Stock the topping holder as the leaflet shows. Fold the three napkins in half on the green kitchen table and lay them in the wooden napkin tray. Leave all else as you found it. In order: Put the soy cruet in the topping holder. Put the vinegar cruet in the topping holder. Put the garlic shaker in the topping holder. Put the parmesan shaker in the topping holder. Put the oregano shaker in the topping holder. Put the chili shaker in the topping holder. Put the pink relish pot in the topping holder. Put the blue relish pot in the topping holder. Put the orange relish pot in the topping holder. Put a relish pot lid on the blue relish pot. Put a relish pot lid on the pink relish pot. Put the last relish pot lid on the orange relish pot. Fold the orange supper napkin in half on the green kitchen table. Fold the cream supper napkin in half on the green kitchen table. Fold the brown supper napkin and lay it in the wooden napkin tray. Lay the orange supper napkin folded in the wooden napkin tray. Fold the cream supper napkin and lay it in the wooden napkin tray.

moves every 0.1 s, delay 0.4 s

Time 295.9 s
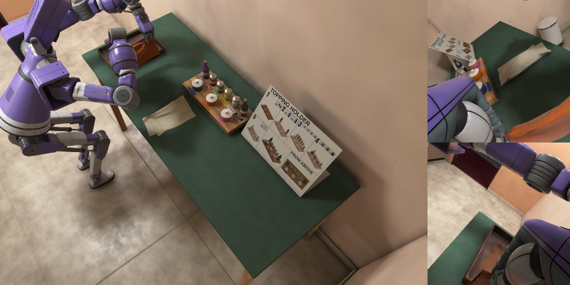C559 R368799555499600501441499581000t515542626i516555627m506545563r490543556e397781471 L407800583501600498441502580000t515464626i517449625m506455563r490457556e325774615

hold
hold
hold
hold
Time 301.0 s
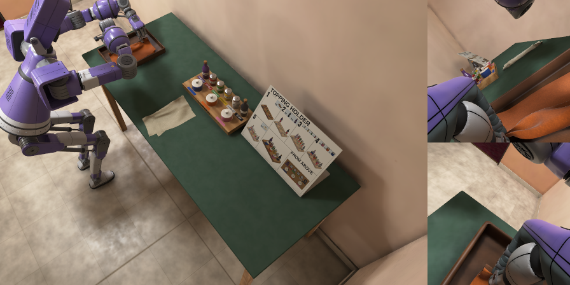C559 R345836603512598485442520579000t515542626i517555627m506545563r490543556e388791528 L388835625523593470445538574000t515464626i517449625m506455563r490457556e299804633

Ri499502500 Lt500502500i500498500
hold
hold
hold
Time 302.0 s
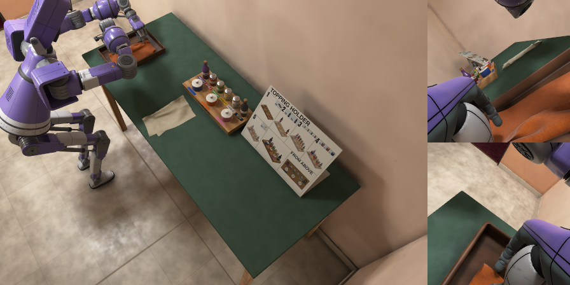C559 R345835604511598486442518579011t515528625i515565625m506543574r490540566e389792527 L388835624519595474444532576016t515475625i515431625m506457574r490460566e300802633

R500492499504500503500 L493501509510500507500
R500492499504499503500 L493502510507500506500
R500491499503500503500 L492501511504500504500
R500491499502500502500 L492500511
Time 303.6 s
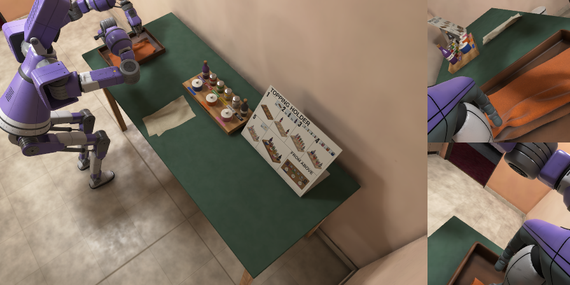C559 R344822600499600500441499581011t515528625i515565625m506543574r490540566e393790518 L380828632501600499440501580016t515475625i515431625m506457574r490460566e298791637

R496497494 L503489491
hold
hold
hold
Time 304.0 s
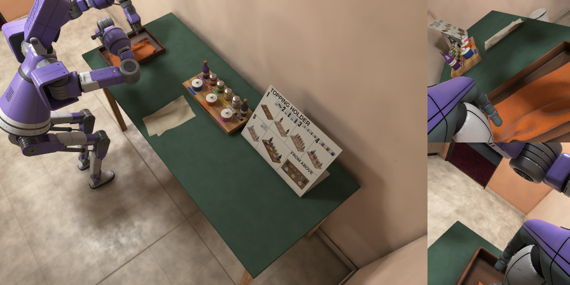C559 R342819597499600501441499581011t515528625i515565625m506543574r490540566e394789517 L381821628501600499441501580016t515475625i515431625m506457574r490460566e299789637

hold
B500498500
B500496500
B499493500
B499489500
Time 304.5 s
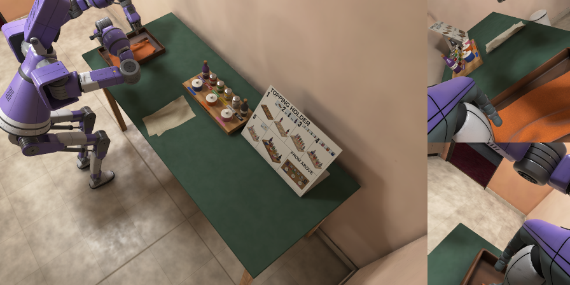C559 R341818596499600500441499581011t515528625i515565625m506543574r490540566e394788516 L381818626501600499441501580016t515475625i515431625m506457574r490460566e300788636

B499486500
B499483500
R501500500 B499480500
B498478500
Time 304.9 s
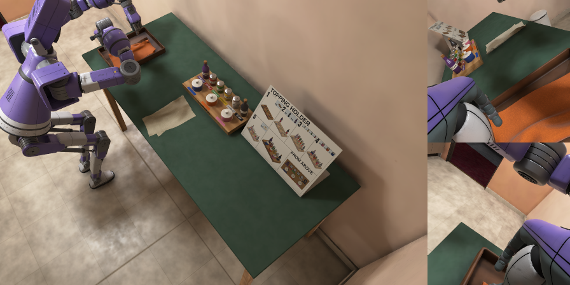C559 R342818595499600500441499581011t515528625i515565625m506543574r490540566e395788515 L382818624501600499441501580016t515475625i515431625m506457574r490460566e300788635

B498475500
B498473500
B498470500
B498468500
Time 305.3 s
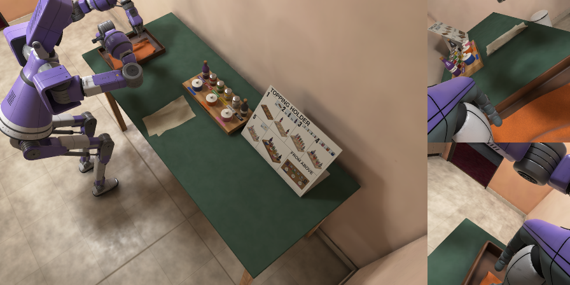C559 R345818589499600500441499581011t515528625i515565625m506543574r490540566e399788509 L386818619501600499441501580016t515475625i515431625m506457574r490460566e304788629

B497466500
B497465500
B497463500
B498462500
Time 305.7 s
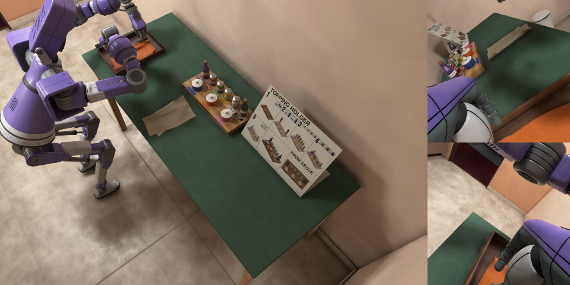C559 R352818578499600500441499581011t515528625i515565625m506543574r490540566e407788497 L393818608501600499441501580016t515475625i515431625m506457574r490460566e312788617

B497461500
B497460500
B497459500
B497459500
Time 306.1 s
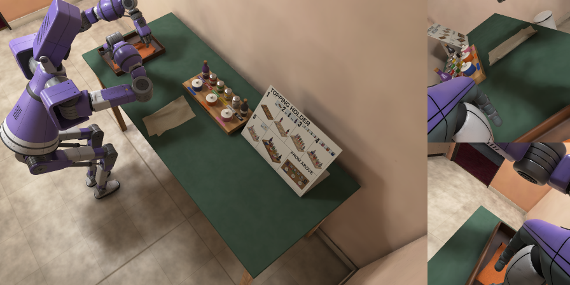C559 R360818565499600500441499581011t515528625i515565625m506543574r490540566e415788484 L401818595501600499441501580016t515475625i515431625m506457574r490460566e320788604

L501500499 B497460500
B497460500
B497460500
B497461500
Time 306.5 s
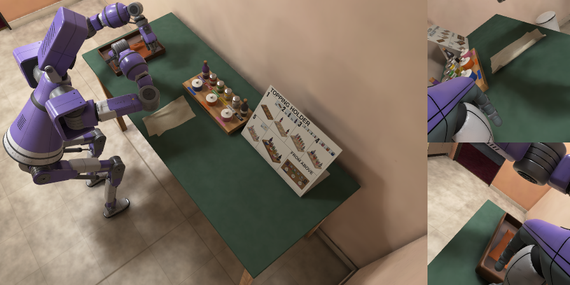C559 R368818553499600500441499581011t515528625i515565625m506543574r490540566e422788473 L409818582501600499441501580016t515475625i515431625m506457574r490460566e327788593

B497461501
B498462500
B498464500
B498465500
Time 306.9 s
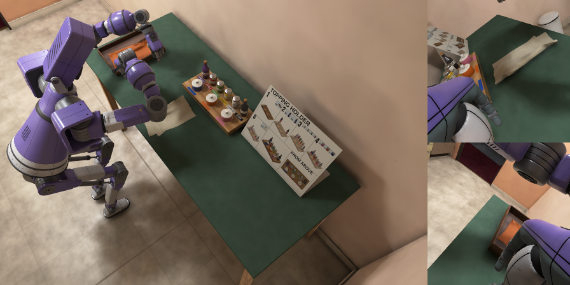C559 R379818536499600500441499581011t515528625i515565625m506543574r490540566e433788455 L419818566501600499441501580016t515475625i515431625m506457574r490460566e338788575

B497467500
B497469500
B498472500
B498473500
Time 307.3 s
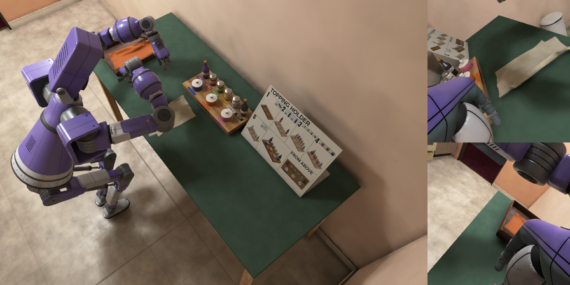C559 R387818523499600500441499581011t515528625i515565625m506543574r490540566e441788442 L427818553501600499441501580016t515475625i515431625m506457574r490460566e347788562

B498475500
B498478500
B499482500
B499485500
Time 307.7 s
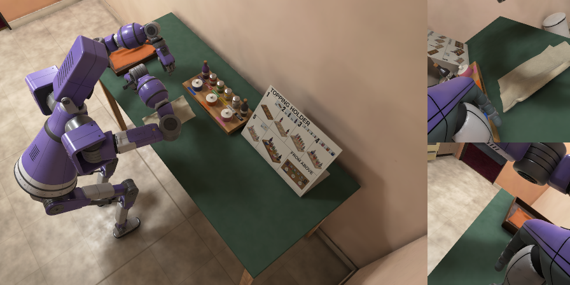C559 R393818513499600500441499581011t515528625i515565625m506543574r490540566e446788434 L433818543501600499441501580016t515475625i515431625m506457574r490460566e352788554

B499488500
B499490500
B500493500
hold
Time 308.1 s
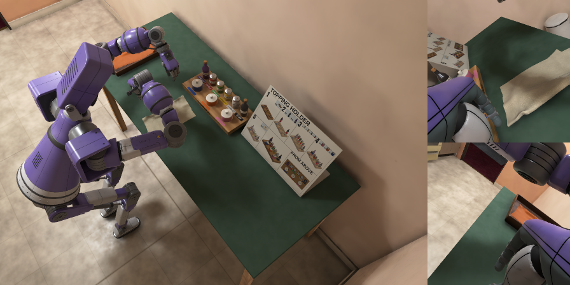C559 R398818505499600500441499581011t515528625i515565625m506543574r490540566e452788424 L439818534501600499441501580016t515475625i515431625m506457574r490460566e357788545

hold
hold
hold
hold
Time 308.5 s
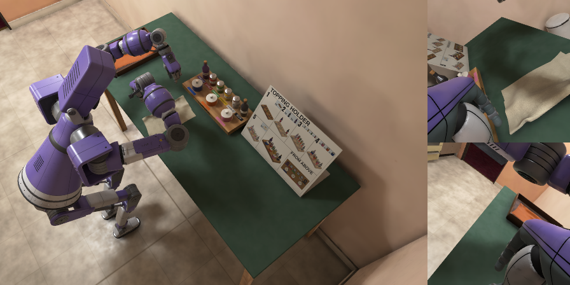C559 R401818502499600500441499581011t515528625i515565625m506543574r490540566e454788422 L441818531501600499441501580016t515475625i515431625m506457574r490460566e359788542

hold
hold
R502505493t500498500i500503500 L504505493t500503500i500497500
R504510486t500493500i500507500 L508510486t500505500i500496500
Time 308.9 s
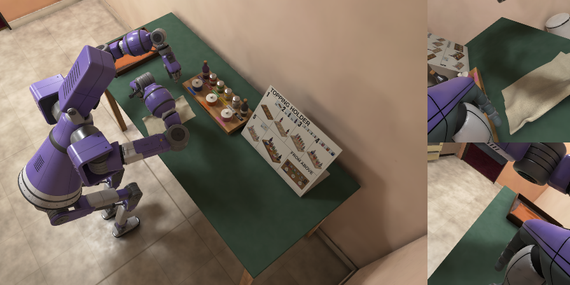C559 R400818502499600500441499581011t515528625i515565625m506543574r490540566e454788422 L441818531501600499441501580016t515475625i515431625m506457574r490460566e359788542

R506512483 L510512482t500504500
R505511485 L509511484
R504512487 L507512486
R504512489 L506512488
R503512490 L506511490
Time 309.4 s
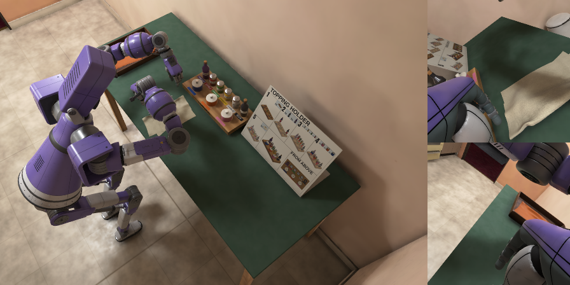C559 R402821498499600500441499581017t515524625i515569625m506543574r490540566e455790419 L443821528501600499441501580021t515478625i515428625m506456574r490460566e360789541

R503512491 L505512491
R502512492 L505512491499500499500
R503511493499500499500 L504512492498500499500
R502512493498500498500 L503511494498500498500
